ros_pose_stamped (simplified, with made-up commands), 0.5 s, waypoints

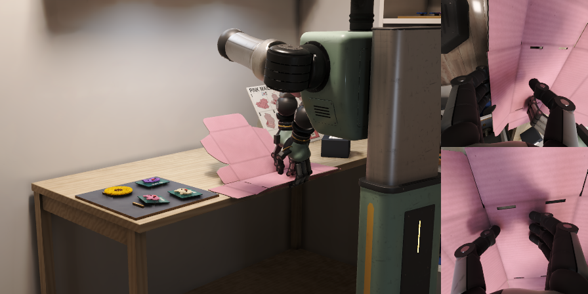R 536 -154 20, 0 0 -100, -99 -11 0, 51, tips 0 -35 145, 23 33 146, 0 34 147, -23 34 147. L 385 -43 43, 40 -5 -91, 90 20 38, 52, tips 0 35 145, 23 -33 146, 0 -34 147, -23 -37 147. Base. Camera -1130 1235 563, 81 -54 -21, -55 -83 -1
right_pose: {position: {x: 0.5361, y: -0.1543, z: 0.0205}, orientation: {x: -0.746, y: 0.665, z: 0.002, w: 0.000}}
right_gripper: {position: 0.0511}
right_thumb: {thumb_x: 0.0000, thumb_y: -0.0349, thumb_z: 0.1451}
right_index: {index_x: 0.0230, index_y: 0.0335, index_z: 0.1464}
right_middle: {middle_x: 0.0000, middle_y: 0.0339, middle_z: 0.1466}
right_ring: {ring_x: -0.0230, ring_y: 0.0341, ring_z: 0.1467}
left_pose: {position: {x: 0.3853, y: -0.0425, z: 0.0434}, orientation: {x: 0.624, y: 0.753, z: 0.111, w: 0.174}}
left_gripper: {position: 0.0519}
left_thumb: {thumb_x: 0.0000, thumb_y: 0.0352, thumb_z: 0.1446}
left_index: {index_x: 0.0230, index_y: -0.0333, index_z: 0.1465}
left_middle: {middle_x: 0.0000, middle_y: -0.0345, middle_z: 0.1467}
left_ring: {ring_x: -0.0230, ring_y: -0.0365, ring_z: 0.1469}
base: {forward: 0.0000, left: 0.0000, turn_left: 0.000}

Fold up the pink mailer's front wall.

right_pose: {position: {x: 0.5355, y: -0.1546, z: 0.0018}, orientation: {x: -0.744, y: 0.668, z: -0.012, w: 0.010}}
right_gripper: {position: 0.0359}
right_thumb: {thumb_x: 0.0000, thumb_y: -0.0327, thumb_z: 0.1451}
right_index: {index_x: 0.0230, index_y: 0.0381, index_z: 0.1476}
right_middle: {middle_x: 0.0000, middle_y: 0.0230, middle_z: 0.1467}
right_ring: {ring_x: -0.0230, ring_y: 0.0240, ring_z: 0.1467}
left_pose: {position: {x: 0.4190, y: -0.0431, z: 0.0502}, orientation: {x: 0.648, y: 0.759, z: -0.035, w: 0.046}}
left_gripper: {position: 0.0493}
left_thumb: {thumb_x: 0.0000, thumb_y: 0.0355, thumb_z: 0.1447}
left_index: {index_x: 0.0230, index_y: -0.0334, index_z: 0.1466}
left_middle: {middle_x: 0.0000, middle_y: -0.0319, middle_z: 0.1469}
left_ring: {ring_x: -0.0230, ring_y: -0.0297, ring_z: 0.1463}
base: {forward: 0.0004, left: -0.0002, turn_left: 0.000}
